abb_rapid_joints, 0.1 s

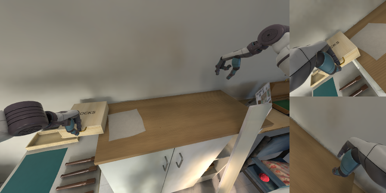R joints 65 80 -34 89 89 -77 -7, 623 -640 279, 1 0 -100, 98 21 1, 30, tips 21 23 153, 22 93 155, 9 54 93. L joints 91 74 -90 135 50 -67 63, 532 254 82, 2 0 -100, -99 11 -2, 0, tips 21 -46 154, 25 -67 155, 8 -56 78. Torso joints 565. Camera 119 -19 538, 80 -17 -57, -21 -98 0
T_ROB_R: MoveAbsJ [65.0,80.4,-33.6,88.6,88.8,-76.8,-7.4], vmax, fine, tool0;
T_ROB_R: g_MoveTo 30.2;
T_ROB_R: Set_thumb [21.1,23.2,153.4];
T_ROB_R: Set_index [21.5,93.4,154.8];
T_ROB_R: Set_middle [8.7,54.2,92.7];
T_ROB_L: MoveAbsJ [90.5,73.5,-89.9,135.2,50.2,-66.8,63.3], vmax, fine, tool0;
T_ROB_L: g_MoveTo 0.0;
T_ROB_L: Set_thumb [21.3,-45.8,153.8];
T_ROB_L: Set_index [24.8,-66.9,154.6];
T_ROB_L: Set_middle [8.5,-55.7,78.5];
Set_torso [565.2];

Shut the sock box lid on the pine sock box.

T_ROB_R: g_MoveTo 30.1;
T_ROB_R: Set_thumb [21.3,23.0,153.4];
T_ROB_R: Set_index [21.6,92.7,154.7];
T_ROB_R: Set_middle [8.6,54.1,92.8];
T_ROB_L: MoveAbsJ [89.9,73.6,-90.1,134.9,50.4,-66.1,63.0], vmax, fine, tool0;
T_ROB_L: Set_thumb [22.3,-58.9,149.8];
T_ROB_L: Set_index [26.7,-55.3,150.6];
T_ROB_L: Set_middle [8.4,-55.7,78.4];
